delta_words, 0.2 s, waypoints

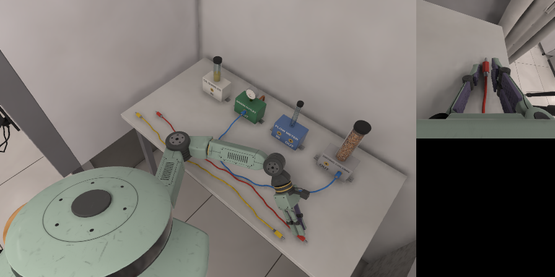R 327 988 336, 38 61 -70, -67 -33 -66, 24. Base. Camera 1026, 0 80 59, 100 0 0

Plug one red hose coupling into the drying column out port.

R right 1 down 11 near 7 ccw 1 B500500500
